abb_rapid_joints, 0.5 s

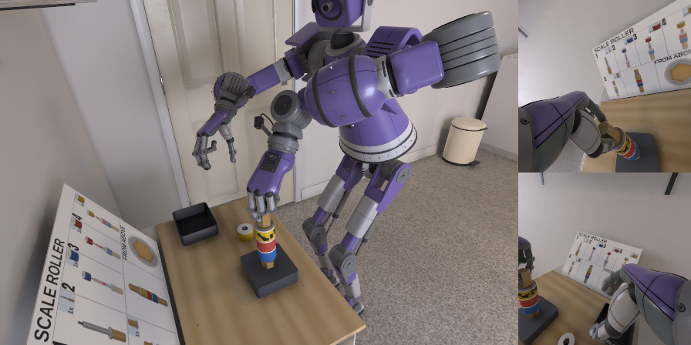R joints 87 25 -62 111 -140 74 -108, 524 66 236, 3 42 -91, 98 16 11, 64, tips 15 8 124, 24 86 125, 6 86 125, -10 40 66. L joints -27 124 40 119 61 -68 100, 506 294 210, 0 0 -100, -84 -53 0, 10, tips 16 -30 124, 19 -66 125, 6 -44 69, -10 -40 61. Torso joints 448. Base. Camera 712 745 607, -35 -78 -51, -90 44 -7
T_ROB_R: MoveAbsJ [87.2,25.0,-62.0,111.1,-139.6,74.2,-107.8], vmax, fine, tool0;
T_ROB_R: g_MoveTo 63.5;
T_ROB_R: Set_thumb [15.1,7.7,124.3];
T_ROB_R: Set_index [23.8,86.5,125.4];
T_ROB_R: Set_middle [6.1,85.9,125.3];
T_ROB_R: Set_ring [-10.4,40.2,65.9];
T_ROB_L: MoveAbsJ [-27.5,123.6,40.3,119.0,60.9,-67.7,99.8], vmax, fine, tool0;
T_ROB_L: g_MoveTo 10.1;
T_ROB_L: Set_thumb [15.6,-29.8,123.7];
T_ROB_L: Set_index [19.5,-66.0,125.4];
T_ROB_L: Set_middle [6.3,-43.9,69.3];
T_ROB_L: Set_ring [-10.0,-40.3,61.3];
Set_torso [448.4];
Set_base [0.0,0.0,0.0];

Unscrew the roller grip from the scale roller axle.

T_ROB_R: MoveAbsJ [87.3,25.0,-62.0,111.1,-139.6,74.3,-107.8], vmax, fine, tool0;
T_ROB_R: g_MoveTo 63.9;
T_ROB_R: Set_thumb [15.2,7.4,124.3];
T_ROB_R: Set_index [23.8,86.7,125.4];
T_ROB_R: Set_middle [5.9,86.1,125.3];
T_ROB_R: Set_ring [-10.4,40.3,65.9];
T_ROB_L: MoveAbsJ [-33.5,137.2,44.9,108.2,77.2,-86.4,131.4], vmax, fine, tool0;
T_ROB_L: g_MoveTo 0.0;
T_ROB_L: Set_thumb [19.7,-56.1,113.7];
T_ROB_L: Set_index [19.9,-39.0,115.0];
T_ROB_L: Set_middle [6.4,-43.9,64.2];
T_ROB_L: Set_ring [-10.0,-40.8,57.7];
Set_base [0.0,0.1,0.0];
